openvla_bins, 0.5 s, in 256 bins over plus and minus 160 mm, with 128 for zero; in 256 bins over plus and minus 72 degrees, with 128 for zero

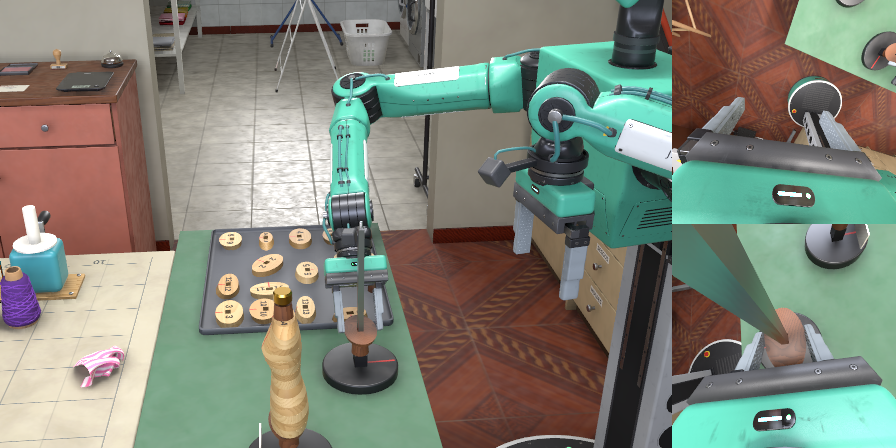R 43 181 1437, 8 97 -24, -99 6 -10, 58. L 260 52 1003, 1 90 44, -26 -42 87, 110. Base. Camera 1714, -1 -90 -44

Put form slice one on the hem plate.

126 114 139 128 128 128 159 128 128 128 128 128 128 255 128 128 128
